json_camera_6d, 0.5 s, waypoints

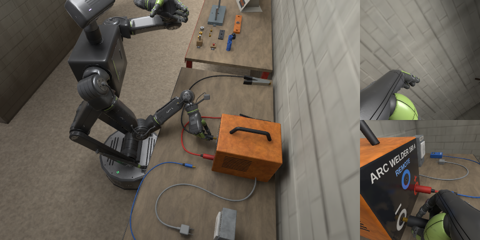R 143 80 1113, 62 59 52, -25 77 -58, 7, tips 15 32 123, 16 63 125, 6 45 63, -10 43 56, -22 41 51. L -40 -380 793, 6 75 -66, -99 10 1, 96, tips 15 12 123, 21 -106 124, 4 -106 125, -13 -107 122, -28 -104 102. Camera 1848, -1 -60 -80
{"right": {"position": [0.143, 0.080, 1.113], "rotation": [0.744, -0.230, -0.627, -0.254, 0.771, -0.584], "gripper": 0.007, "thumb": [0.015, 0.032, 0.123], "index": [0.016, 0.063, 0.125], "middle": [0.006, 0.045, 0.063], "ring": [-0.010, 0.043, 0.056], "little": [-0.022, 0.041, 0.051]}, "left": {"position": [-0.040, -0.380, 0.793], "rotation": [-0.077, -0.659, -0.748, -0.995, 0.100, 0.015], "gripper": 0.096, "thumb": [0.015, 0.012, 0.123], "index": [0.021, -0.106, 0.124], "middle": [0.004, -0.106, 0.125], "ring": [-0.013, -0.107, 0.122], "little": [-0.028, -0.104, 0.102]}}

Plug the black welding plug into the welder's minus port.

{"right": {"position": [0.153, 0.081, 1.111], "rotation": [0.743, -0.230, -0.628, -0.254, 0.772, -0.583], "gripper": 0.000, "thumb": [0.020, 0.067, 0.106], "index": [0.022, 0.029, 0.107], "middle": [0.006, 0.045, 0.063], "ring": [-0.010, 0.042, 0.056], "little": [-0.022, 0.041, 0.051]}, "left": {"position": [-0.040, -0.381, 0.793], "rotation": [-0.078, -0.660, -0.747, -0.995, 0.100, 0.016], "gripper": 0.096, "thumb": [0.015, 0.012, 0.123], "index": [0.021, -0.106, 0.124], "middle": [0.004, -0.106, 0.125], "ring": [-0.013, -0.107, 0.122], "little": [-0.028, -0.104, 0.102]}}
